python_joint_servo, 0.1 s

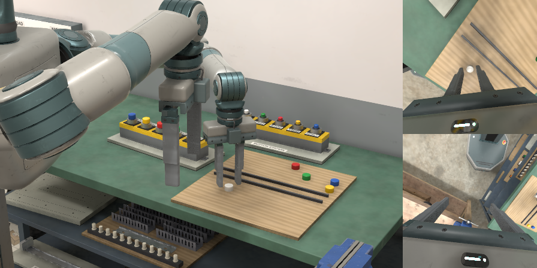R joints 113 39 -87 115 -66 98 -102, 495 -166 311, 0 0 -100, 0 100 0, 128. L joints 69 63 -77 126 79 -91 3, 472 324 38, 0 0 -100, 86 52 0, 39. Torso joints 707. Base. Camera 807 -1221 820, -24 89 -38, 97 25 0
right.servo_j([1.979, 0.685, -1.525, 2.013, -1.154, 1.705, -1.778])
right.gripper.move(0.128)
left.servo_j([1.213, 1.092, -1.352, 2.198, 1.377, -1.587, 0.060])
left.gripper.move(0.039)
torso.move(0.707)
base.move(0.000, 0.000, 0.000)

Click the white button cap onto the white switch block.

left.servo_j([1.190, 1.089, -1.362, 2.190, 1.349, -1.568, 0.057])
